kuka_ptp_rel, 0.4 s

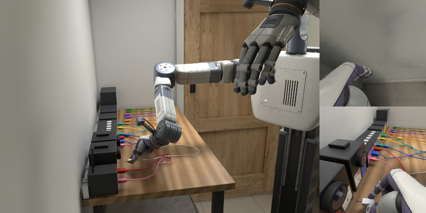R joints 91 36 -117 92 -121 104 14, 586 -345 51, 50 -32 -80, -54 -84 1, 2, tips 14 34 125, 16 57 126, 6 45 63, -10 41 57, -22 41 52. L joints 111 35 -72 85 76 -98 47, 602 171 432, 0 0 -100, -100 0 0, 96, tips 15 12 123, 21 -106 124, 4 -106 125, -13 -107 122, -28 -104 102. Torso joints 695. Base. Camera 1104 463 551, -61 -74 -29, -77 64 -2

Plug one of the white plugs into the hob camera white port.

R: PTP_REL {A1 -1.07, A2 -1.17, A3 -0.12, A4 -3.16, A5 -0.45, A6 -1.42, A7 -0.82}
R: GRIP(0.0)
R: SET_thumb({thumb_x 0.3, thumb_y 0.2, thumb_z 0.4})
R: SET_index({index_x -0.2, index_y 1.7, index_z 0.6})
R: SET_ring({ring_x 0.0, ring_y 0.9, ring_z -0.6})
L: PTP_REL {A1 -0.04, A2 0.00, A3 -0.01, A4 -0.10, A5 -0.02, A6 0.06, A7 -0.08}
